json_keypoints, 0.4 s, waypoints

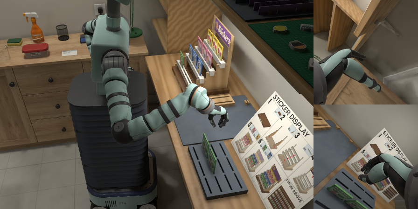R 452 -455 1030, 7 2 -100, 99 14 7, 10, tips 13 28 104, 18 51 106, 4 51 106. L 65 375 730, 47 33 -82, -67 -47 -57, 81, tips 13 10 103, 18 -89 104, 3 -90 105. Base. Camera 172 -1349 1844, 4 79 -62, 100 -5 -1
{"right": {"points": [443.1, -457.8, 1149.5, 436.6, -457.4, 1028.7, 466.6, -453.1, 1030.9], "thumb": [12.8, 27.7, 104.2], "index": [17.6, 50.7, 105.9], "middle": [3.9, 50.7, 105.6]}, "left": {"points": [9.1, 335.9, 828.1, 31.6, 351.5, 700.9, 99.0, 399.2, 758.4], "thumb": [12.7, 10.4, 103.3], "index": [17.8, -89.1, 104.3], "middle": [3.4, -89.5, 105.2]}, "base": [0.0, 0.0, 0.000]}

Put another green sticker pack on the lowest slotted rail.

{"right": {"points": [416.9, -548.6, 1111.1, 409.3, -548.8, 990.4, 439.9, -544.6, 992.4], "index": [17.6, 50.7, 106.0], "middle": [3.9, 49.9, 105.6]}, "left": {"points": [8.9, 335.7, 828.0, 31.4, 351.3, 700.8, 98.7, 399.0, 758.3]}}
